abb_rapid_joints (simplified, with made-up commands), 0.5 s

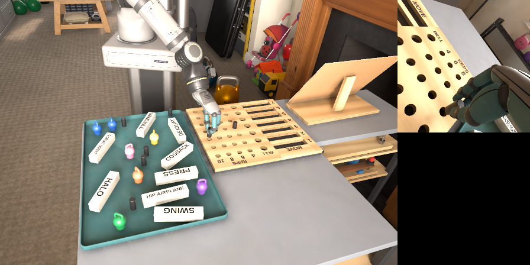R joints 4 58 47 108 58 -28 -86, 448 304 59, 0 2 -100, 81 59 1, 6, tips 11 30 104, 19 49 106, 3 48 105. Torso joints 516. Base. Camera 1133 298 548, -80 -3 -60, -7 100 5
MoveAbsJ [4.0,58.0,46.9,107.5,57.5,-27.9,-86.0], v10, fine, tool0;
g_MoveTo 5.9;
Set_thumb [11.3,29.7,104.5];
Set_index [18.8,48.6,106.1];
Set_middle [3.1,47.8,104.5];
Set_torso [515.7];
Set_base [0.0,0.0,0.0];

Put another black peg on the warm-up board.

MoveAbsJ [5.2,61.3,47.4,107.6,50.6,-28.9,-81.7], v30, fine, tool0;
g_MoveTo 0.0;
Set_thumb [13.7,41.4,100.6];
Set_index [17.5,39.0,102.7];
Set_middle [3.4,45.4,103.4];
